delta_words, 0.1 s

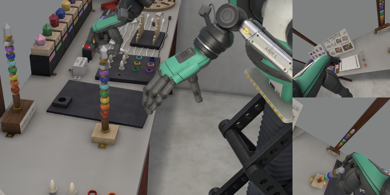R -98 651 1216, 0 100 -2, -95 0 31, 6, tips 18 31 107, 18 61 108, 6 45 63, -10 43 56, -22 42 51. L 80 575 871, 0 100 0, 97 0 23, 96, tips 15 12 123, 21 -106 124, 4 -106 125, -13 -107 122, -28 -104 102. Base. Camera 1751, 2 55 84, 100 -4 0

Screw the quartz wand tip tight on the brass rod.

R near 2 tipaway 0 close 6t501508496i502490495m500500500r500500500l500500500 L down 1 near 3 tipaway 0
